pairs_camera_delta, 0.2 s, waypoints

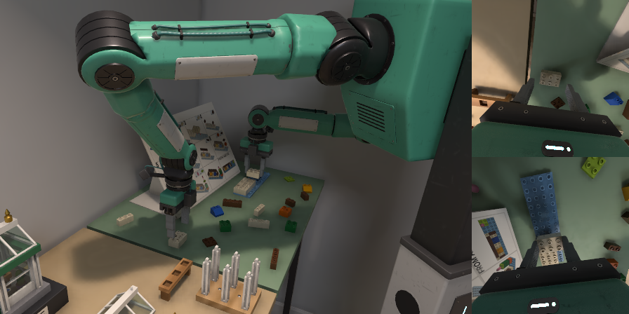R 68 52 1321, -6 92 38, 92 20 -35, 47. L -155 187 972, -6 92 38, 36 -34 87, 66. Base. Camera 608, 7 -92 -38

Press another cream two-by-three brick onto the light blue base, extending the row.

R: position x=-7 y=-4 z=+18 rotation rx=+0.2 ry=+0.4 rz=+0.4 grip=-10 | L: position x=+0 y=+0 z=+0 | base forward=+0 left=+0 turn_left=+0.0
